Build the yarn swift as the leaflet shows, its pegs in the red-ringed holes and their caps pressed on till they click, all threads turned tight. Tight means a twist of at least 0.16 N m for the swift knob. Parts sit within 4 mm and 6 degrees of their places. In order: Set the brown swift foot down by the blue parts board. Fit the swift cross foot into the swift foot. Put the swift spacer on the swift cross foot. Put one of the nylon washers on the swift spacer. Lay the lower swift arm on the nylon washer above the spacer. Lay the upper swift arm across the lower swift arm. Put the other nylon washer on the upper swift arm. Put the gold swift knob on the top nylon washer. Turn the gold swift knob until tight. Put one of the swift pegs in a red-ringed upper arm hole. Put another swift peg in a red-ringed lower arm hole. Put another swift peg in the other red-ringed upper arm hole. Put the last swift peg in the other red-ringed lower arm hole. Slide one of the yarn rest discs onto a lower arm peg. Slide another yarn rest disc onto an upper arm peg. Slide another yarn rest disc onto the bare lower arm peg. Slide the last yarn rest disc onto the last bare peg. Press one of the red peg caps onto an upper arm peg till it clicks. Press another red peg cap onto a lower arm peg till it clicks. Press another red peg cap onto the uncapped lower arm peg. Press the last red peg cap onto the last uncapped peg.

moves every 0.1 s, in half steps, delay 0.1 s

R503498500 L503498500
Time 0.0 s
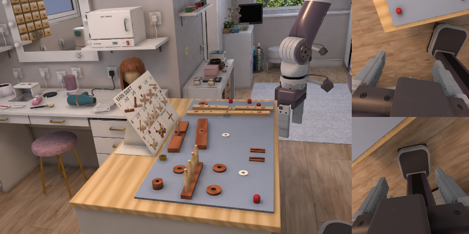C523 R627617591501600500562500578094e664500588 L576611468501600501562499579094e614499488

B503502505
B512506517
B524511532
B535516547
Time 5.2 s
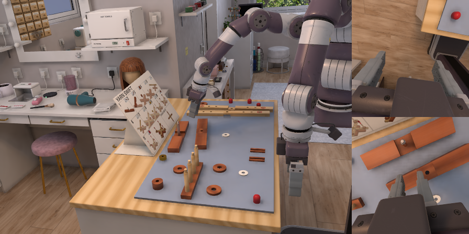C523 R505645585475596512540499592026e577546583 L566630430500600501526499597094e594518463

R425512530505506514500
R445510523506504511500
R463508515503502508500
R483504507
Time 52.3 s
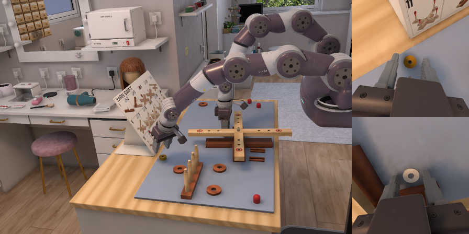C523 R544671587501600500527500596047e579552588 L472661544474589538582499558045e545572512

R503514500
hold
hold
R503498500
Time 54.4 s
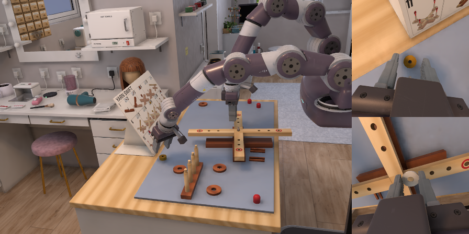C523 R551646571500600500527500596032e591533580 L472661544474589538582499558045e545573512

R521480457
R514488475
hold
hold
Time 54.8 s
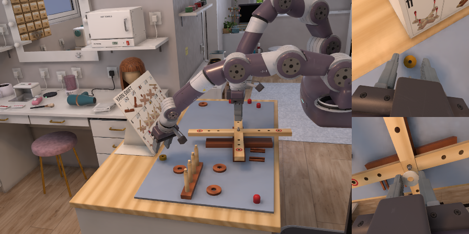C523 R555642563501600500527500596032e595529575 L472661544474589538582499558045e545573512

R501498502
hold
R503506500 L504504502
R502520499 L505518504500496500500
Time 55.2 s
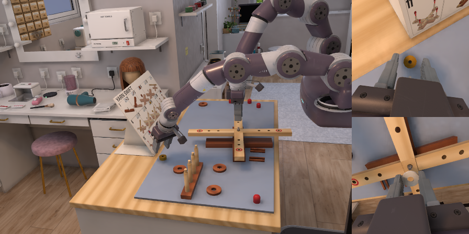C523 R555642563501600500527500596032e595529575 L472661544474589538582499558045e545573512

R500532500 L505532506500492500500
R500540500 L504540505500492500500
R500540500 L502538503
R501532502 L503528500
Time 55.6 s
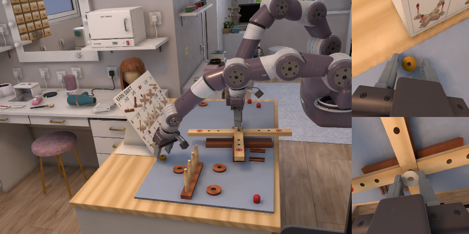C523 R554650562502600500527500596032e592534573 L472669545473589537579499561045e545578513

R503524500 L503514500
R503518500
R503512500
hold
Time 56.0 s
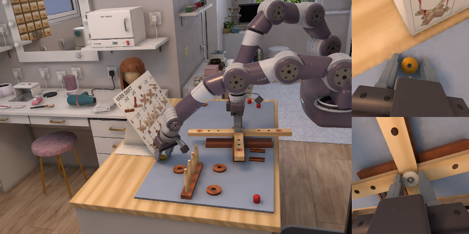C523 R554656562501600500527500596032e589538573 L472672545473589537579499561045e545582513

R503500500
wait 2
R501498502500500500513 L504498499500500500460
L503498500500500500460
L503498500500500500467
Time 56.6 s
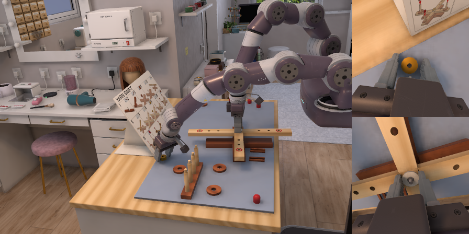C523 R554656562501600500527500596036e589539573 L472672545473589537579499561033e545582513

hold
R503490500 L503488500
R503474500 L504474502
R502464503 L512452503
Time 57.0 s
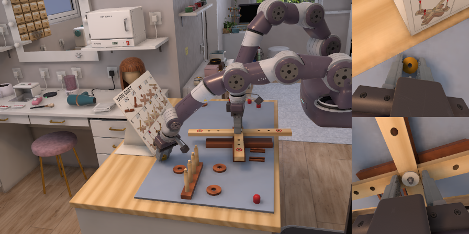C523 R554656562501600500527500596045e589538573 L472671545473589537579499561030e545581513

R502464509 L524432505500504503500
R499468526501502502521 L543424511500508500500
R491478549501504504500 L566430519499514498500
R485488573502506506500 L585444524499518498500
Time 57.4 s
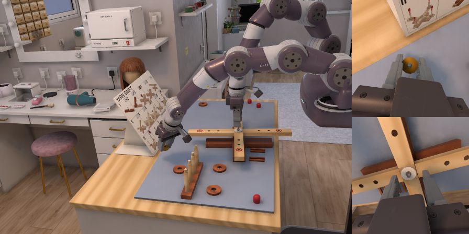C523 R554648565500600500527500596062e592533575 L477659546472588538580500560030e547565513

R480496594503508508500 L597460528500520497500
R478502605504508509500 L605474527500522497500
R476506609504508509500 L609482529500522497500
R477508607504508509500 L607488528502522499500
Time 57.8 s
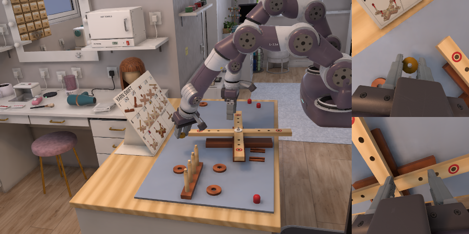C523 R549647584495600501532500595066e592532586 L496650551478589541588500548030e556548515

R475510608506510511500 L610492528502524499500
R477512607507510510500 L609492526500522497500
R477514607507508510500 L609492526499522498500
R477514607506508508500 L609494526502522499500
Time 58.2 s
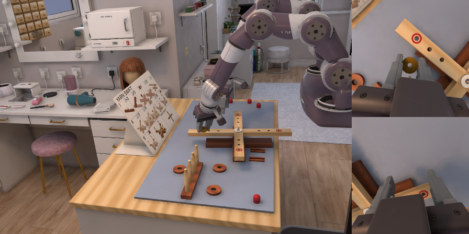C523 R544650607489599504538500592066e590535598 L519648557485589544594500534030e566540518

R477514607506510508500 L609492526502524499500
R477516607507510510500 L603490526500522497500
R477516607506508511500 L597490523500520497500
R477518607506508511500 L580492518502516499500
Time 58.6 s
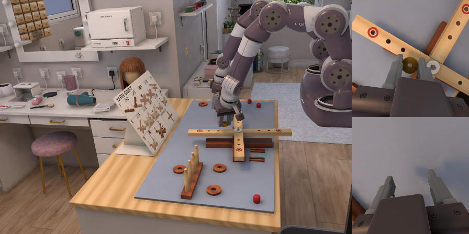C523 R538653630483598508544500590066e588541611 L542646562492589546598500518030e578535520

R475518608507508510500 L558492514502512499500
R476520605509510508500 L536494508500508500500
R476520605507510510500 L515496504500504500500
R476520605507508510500 L504498499
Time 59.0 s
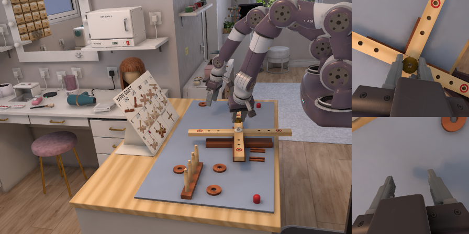C523 R533658653478597513550500587066e587550623 L555645565496589546600500509030e586533521

R477520604507508510500
R479522600506508508500
R480522591508508507500
R483518575508506507500
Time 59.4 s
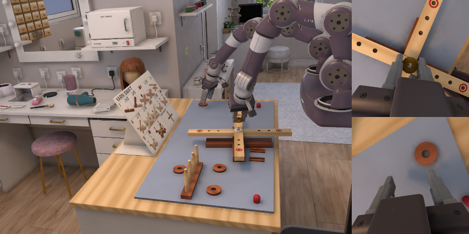C523 R528663676473595517555500584066e587564634 L555645565496588546600500509030e586533521

R488512554505504506500
R494506532504504505500
hold
R500498500
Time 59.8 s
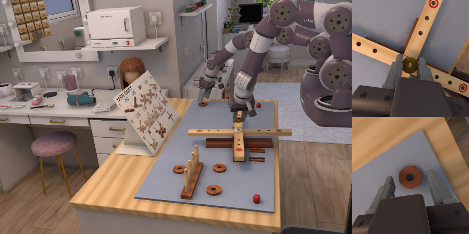C523 R525666689471593521558500581066e588575639 L555645566496589546600500509030e586533521

hold
hold
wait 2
R499496496 L500500497
R498496494 L501500494
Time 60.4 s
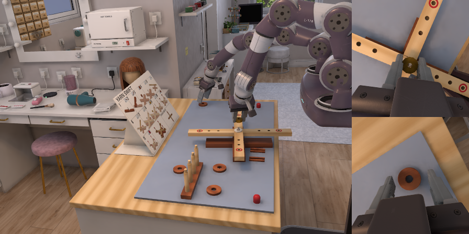C523 R525667689471593522558500581066e588576639 L555645565496589546600499509030e586533521

R499496496
hold
L502498499
hold
L499508496
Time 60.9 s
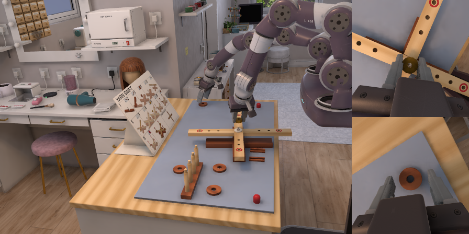C523 R524666688470593522558500581066e587576639 L555645565496589546600499509030e586533521

L498520491
L500524493
L501522494
L502518496
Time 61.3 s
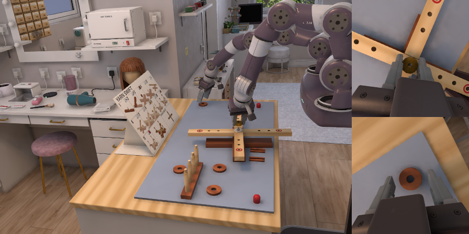C523 R524666688470593522558500581066e587576639 L555649564497589546600499509030e584536521

L502512496500502500500
L503506498500514500500
L503502498500528500500
L503502498500536500500
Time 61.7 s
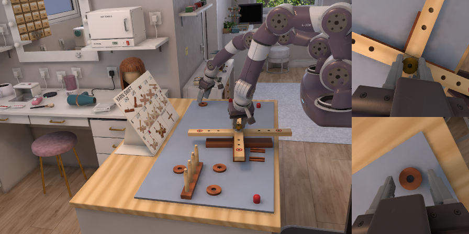C523 R524666688470593522558500581066e587575639 L555652564498588547600499504029e583539521

L503504498500538500500
L503504498500536500500
L503504498501534502500
L503504498501522502500
